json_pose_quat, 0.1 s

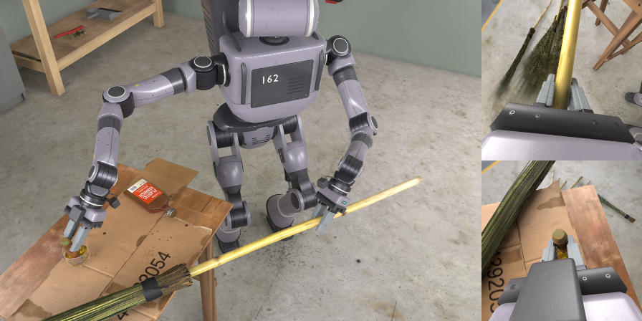R 459 -747 824, 33 -59 -74, -77 -62 15, 24. L 560 -42 740, 28 -58 -77, -96 -11 -26, 29. Camera 1305 -569 1765, -71 26 -65, 33 94 1
{"right": {"position": [0.459, -0.747, 0.824], "rotation": [0.217, 0.851, -0.380, 0.291], "gripper": 0.024}, "left": {"position": [0.560, -0.042, 0.740], "rotation": [0.117, 0.673, -0.656, 0.321], "gripper": 0.029}}

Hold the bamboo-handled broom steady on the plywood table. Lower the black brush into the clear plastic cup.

{"right": {"position": [0.459, -0.747, 0.821], "gripper": 0.058}, "left": {"rotation": [0.117, 0.674, -0.656, 0.320], "gripper": 0.019}}
